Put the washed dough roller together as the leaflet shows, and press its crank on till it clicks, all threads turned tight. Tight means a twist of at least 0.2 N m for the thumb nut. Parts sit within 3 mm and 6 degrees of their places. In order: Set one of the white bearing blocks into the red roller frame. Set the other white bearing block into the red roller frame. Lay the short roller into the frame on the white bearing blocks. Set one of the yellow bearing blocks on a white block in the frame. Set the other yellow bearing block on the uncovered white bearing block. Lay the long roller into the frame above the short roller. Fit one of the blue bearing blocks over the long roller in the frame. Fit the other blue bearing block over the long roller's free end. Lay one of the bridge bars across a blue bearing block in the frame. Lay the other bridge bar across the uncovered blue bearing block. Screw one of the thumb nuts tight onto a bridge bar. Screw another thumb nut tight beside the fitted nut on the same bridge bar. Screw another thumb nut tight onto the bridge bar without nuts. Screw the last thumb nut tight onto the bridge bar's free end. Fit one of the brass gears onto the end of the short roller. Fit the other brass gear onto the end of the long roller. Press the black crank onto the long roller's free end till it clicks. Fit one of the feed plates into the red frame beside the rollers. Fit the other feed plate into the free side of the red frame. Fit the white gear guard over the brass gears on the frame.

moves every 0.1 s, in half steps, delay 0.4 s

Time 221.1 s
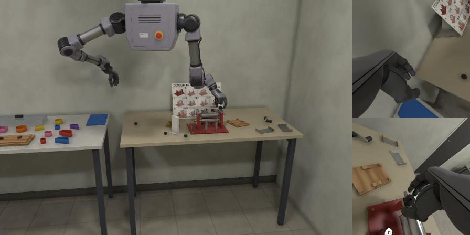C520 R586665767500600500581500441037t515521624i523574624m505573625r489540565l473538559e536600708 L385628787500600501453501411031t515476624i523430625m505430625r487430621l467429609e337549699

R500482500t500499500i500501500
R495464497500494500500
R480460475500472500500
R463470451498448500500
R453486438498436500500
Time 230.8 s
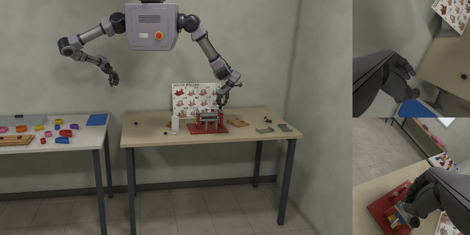C520 R588657753497600499412497452018t515530624i522563625m505563625r488543556l472540551e574586700 L385628787500600501453501411031t515476624i523430625m505430625r487430621l467429609e337549699

hold
R498508500
R498516498
R498518500500502500500
R502514500500504500500
R502510500500504500500
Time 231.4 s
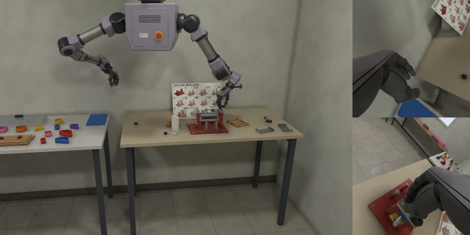C520 R588659753498600499412497452018t515530624i522563625m505563625r488543556l472540551e573587702 L385628787500600501453501411031t515476624i523430625m505430625r487430621l467429609e337549699

R500508500500506500500
R498508500500506500500
R500508500500506500500
R500508500500506500500
R500508500
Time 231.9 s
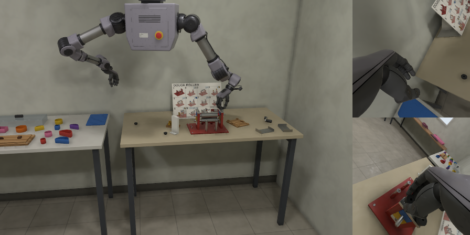C520 R588663753497600499411497454018t515530624i522563625m505563625r488543556l472540551e571588704 L385628787500600501453501411031t515476624i523430625m505430625r487430621l467429609e337549699

R500504500500502500500t501516495
hold
hold
hold
R498502500500518500500
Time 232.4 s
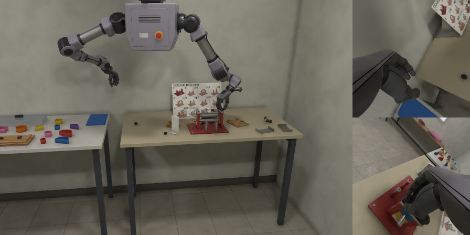C520 R588665753497600499409497458018t515530624i522562625m505563625r488543556l472540551e571588704 L385628787500600501453501411031t515476624i523430625m505430625r487430621l467429609e337549699

R498502500500540500500
R498502498502574500500
R498502500502604500500
R498502500502620500500
R498502500502624502500
R498502500502620502500
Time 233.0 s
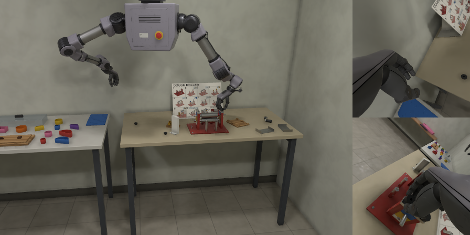C520 R588665753497600499403497476018t514530624i522562625m505563625r488543556l472540551e573586701 L385628787500600501453501411031t515476624i523430625m505430625r487430621l467429609e337549699

R498502500502616500500
R498502502502606500500
R498502502504592499500
R500502502504586499500t503517495m500492496
R498502502504584497500
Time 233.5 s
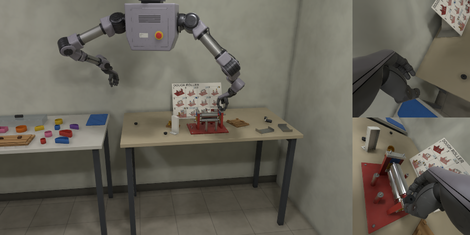C520 R587665753499600501429498570018t514530624i522562625m505563625r488543556l472540551e583576675 L385628787500600501453501412031t515476624i523430625m505430625r487430621l467429609e337549699

R498502502502582498500
R498502502502584498500
R500502502502590498500
R501502504502598498500
R501502504500604498500
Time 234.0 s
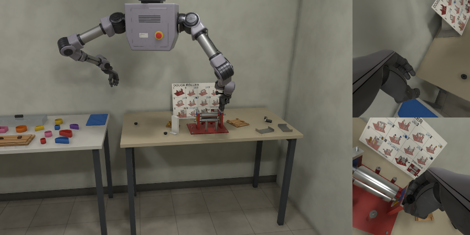C520 R587665753500600502500498600018t515529624i522562625m505563624r488543556l472540551e571578659 L385628787500600501453501411031t515476624i523430625m505430625r487430621l467429609e337549699

R501502504500614498500
R503502504500624498500
R502502502500628498500
R502500502500628498500
R502502502498626498500
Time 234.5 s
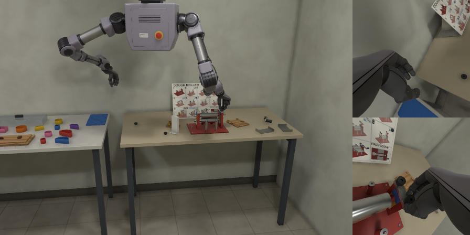C520 R587665753502600501574498567018t514529624i522562625m505563624r488543556l472540551e549590661 L385628787500600501453501411031t515476624i523430625m505430625r487430621l467429609e337549699

R502502500498626498500
R502500500498626498500t504517496m500493498
R502500500498618498500
R502500500496596501500
R502500500496566501500
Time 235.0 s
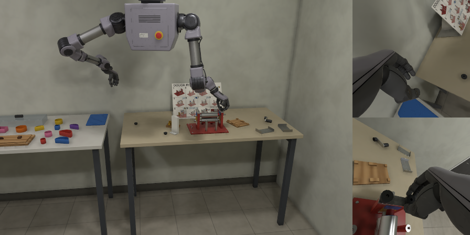C520 R588665754502600500593498464018t514529624i522562625m505563624r488543556l472540551e536600684 L385628787500600501453501411031t515476624i523430625m505430625r487430621l467429609e337549699

R502502500498534500500t504515496i499492498m500492497
Rt504514496
Rt504513497i499493498m500493497
Rt504512497
Rt502507499i500496499m500496499
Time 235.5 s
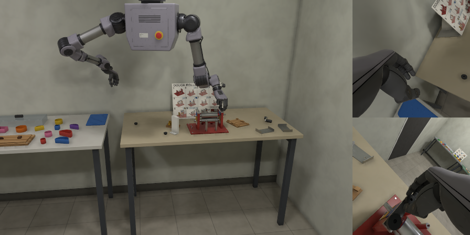C520 R588665753501600497538497407018t514530624i522562625m505563625r488543556l472540551e543599706 L385628787500600501453501411031t515476624i523430625m505430625r487430621l467429609e337549699

Rt500501500i500499500m500499500
R500502500500496500500t499500500i500501500m500501500
R500500500500492500500
R500500500500478502500t500500499i500501500m500501500
R500500500500450502500t500499500i500501500m500501500
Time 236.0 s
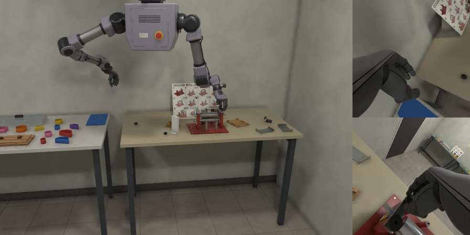C520 R588665753501600497536497407019t515529625i522562625m505564625r488543556l472540551e544598707 L385628787500600501453501411031t515476624i523430625m505430625r487430621l467429609e337549699

R498500500502422502500t500496500i500504500m500504500
R496500499504398501500t500493500i501508500m500508500r500498504l500499503
R496498499504382501500m500506500r500499505l500499504
R496498499502376500500t501497500m500502500r500500506l500499504
R498498498502376500500t501500500r500499506l500499504
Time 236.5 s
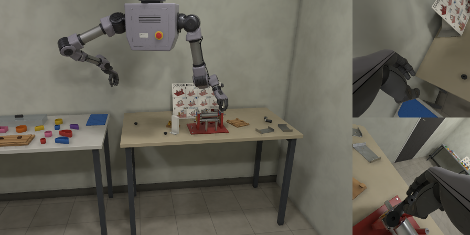C520 R588665754500600498557498418023t514527625i522565626m505566625r488543556l472540551e542599704 L385628787500600501453501411031t515476624i523430625m505430625r487430621l467429609e337549699

R500500498502376500500l500499504
R500500498502376500500r500499503l500499503
R500498498502376500500
R500498498502382502500
R500498498502386502500l500500501
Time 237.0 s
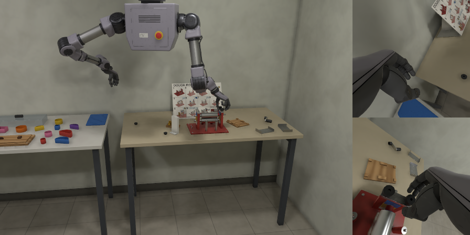C520 R587665754500600499600500506036t515521625i523572626m505572625r489541564l473538557e537599679 L385628787500600501453501412031t515476624i523430625m505430625r487430621l467429609e337549699

R500498498502394502500
R502496500502400502500
R502496500502408502500
R502498500500410502500
R502500498498410502500
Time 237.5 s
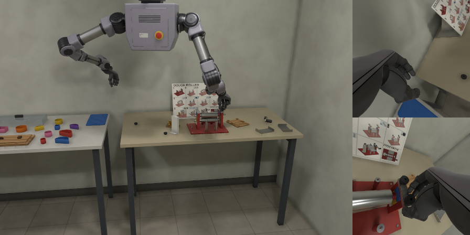C520 R587665753501600499545501589035t515522625i523572626m505572625r489540566l473538559e553588660 L385628787500600501453501412031t515476624i523430625m505430625r487430621l467429609e337549699

R502498500498408502500
R502496502500402502500
R500496502501390504500
R501496504499382504500
R501496504498378502500
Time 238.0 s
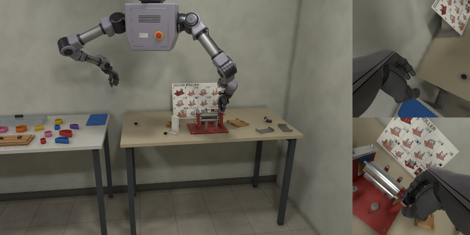C520 R587665752502600499466501594035t515522625i523572626m505571625r489540566l473538560e575576662 L385628787500600501453501411031t515476624i523430625m505430625r487430621l467429609e337549699

R500498502498390502500
R500498500496414503500
R500498500496446501500
R500498500498476500500
hold
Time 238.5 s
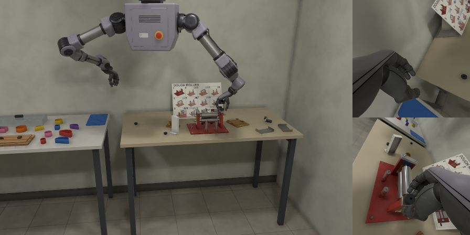C520 R588665753501600501403501524035t515522625i523572626m505571625r489540566l473538560e581579683 L385628787500600501453501411031t515476624i523430625m505430625r487430621l467429609e337549699

hold
R498500500498500500500
hold
R500500500
Rt500504500i500495500m500497500
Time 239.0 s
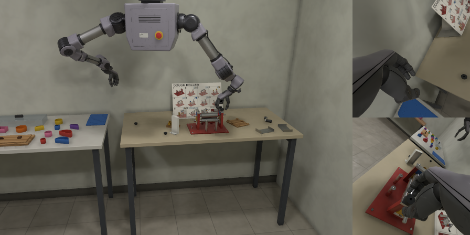C520 R588664753500600501400500491035t515522625i523572626m505571625r489540566l473538560e577584694 L385628787500600501453501411031t515476624i523430625m505430625r487430621l467429609e337549699

R500500500500502500500t500506500i499494500m500495500
R500500500i499494500m500495500
R500500500500502500500t500505500i499494500m500495500
R500500500500504500500t500501500i500498500m500499500
R500500500500504500500t500506499i500496499m500498499r500500499l500500499
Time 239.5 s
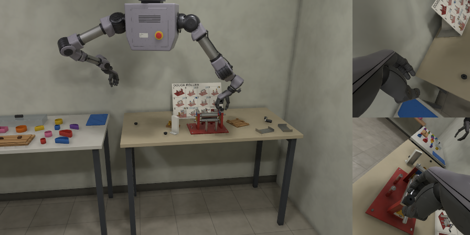C520 R588664753500600500400500491031t515524625i522569626m505570625r489540566l473538560e576584694 L385628787500600501453501411031t515476624i523430625m505430625r487430621l467429609e337549699

R502500500500510500500t501510497i500494498m500496498r500500497l500500497
R500500500500518500500t501512496m500495498
R500500500500538500500t501513496i499492498m500494498r500500497l500500497
R500500500500562500500t501512497r500500497
R500500500502586500500l500500498
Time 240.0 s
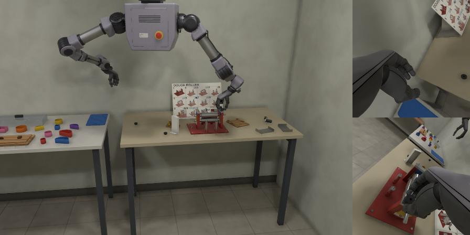C520 R588665753500600500400500495021t515529625i522564626m505565625r489540565l473538559e577584694 L385628787500600501453501411031t515476624i523430625m505430625r487430621l467429609e337549699

R500500500502606498500t502514496i499491497m500493498r500500497l500500498
R498500500502610498500t502516495l500501498
R500500500502606500500m500492497r500501497l500501498
R500500500502600500500l500501498
R500500502502594500500l500501498
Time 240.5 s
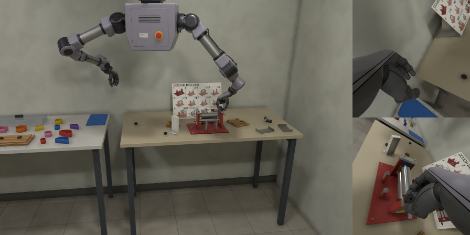C520 R587665753500600499410501544019t515530624i522564626m505564625r489540560l473538555e581579683 L385628787500600501453501412031t515476624i523430625m505430625r487430621l467429609e337549699

R500500502504592497500i499490497r500501499
R500500502502590498500
R500500502502590498500
R500500502502592498500
R500500502499600496500
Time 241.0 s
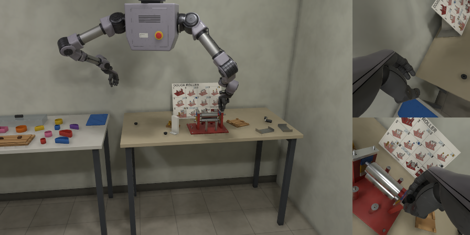C520 R587665753499600499479501598019t515530624i522564625m505564625r488541557l472539552e577576663 L385628787500600501453501411031t515476624i523430625m505430625r487430621l467429609e337549699

R500500502499612496500
R502500502499620496500
R502500502499620496500
R502500502498620498500
R502500502498620498500
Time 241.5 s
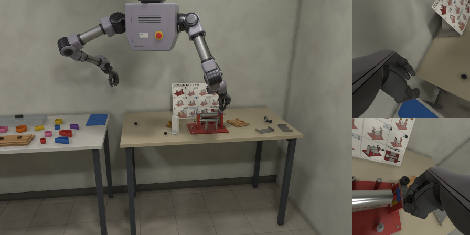C520 R587665753499600500559501581018t515530624i522563625m505564625r488542556l472540551e555586659 L385628787500600501453501411031t515476624i523430625m505430625r487430621l467429609e337549699

R502500500498620498500
R502500500498620498500
R502500500496622501500
R502500500496618501500
R500498500496600501500
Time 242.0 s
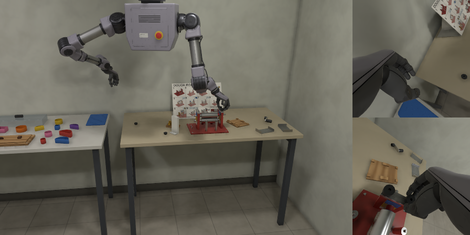C520 R587665754500600501599500489018t515530624i522563625m505564625r488542556l472540551e538598677 L385628787500600501453501411031t515476624i523430625m505430625r487430621l467429609e337549699

R500498500496574501500t503517495i499493498r500501499l500501499
R500498500498544502500
hold
R498498500498504500500
hold
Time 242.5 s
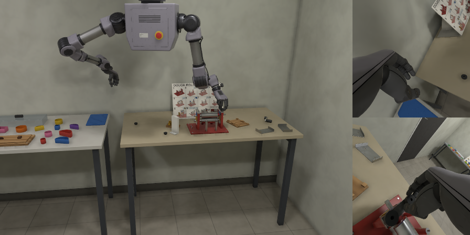C520 R588665754501600501548500412018t514530624i522563625m505564625r488542556l472540551e542599702 L385628787500600501453501411031t515476624i523430625m505430625r487430621l467429609e337549699

hold
R500500500
hold
Rt502510497i500495498m500495498
R500500500500498502500t500502500i500499500m500499500
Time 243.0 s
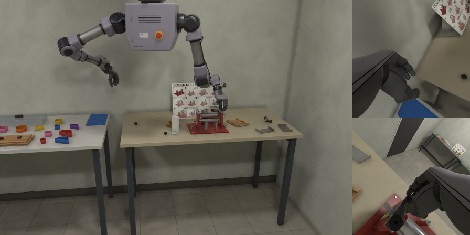C520 R588665754501600500535499406018t515530624i522563625m505564625r488543555l472540550e544599706 L385628787500600501453501411031t515476624i523430625m505430625r487430621l467429609e337549699

R500500500500496502500t500499500i500501500m500501500
R500500500500492500500
R500500500500478500500t500500499i500501500m500501500
R500500500500450500500t500499500i500501500m500501500
R498500500500420500500t500496500i500504500m500504500
R496502499500398500500t500493500i501507500m500507500r500498504l500498504
R498502498500386500500t500495500m500505500r500499505l500499504
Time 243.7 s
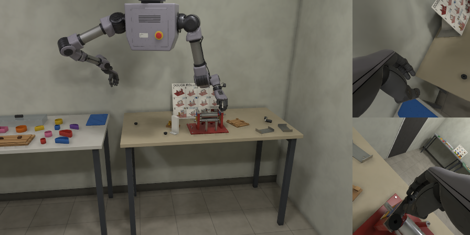C520 R588665754500600500539500408022t515528624i522565626m505566625r488543555l472540550e544599706 L385628787500600501453501411031t515476624i523430625m505430625r487430621l467429609e337549699

R498500498502380500500i500503500m500502500r500499505l500499504
R498500498502378500500r500499506l500499505
R498500498502376500500
R498498498502376500500r500499504l500499503
R498498498502376500500
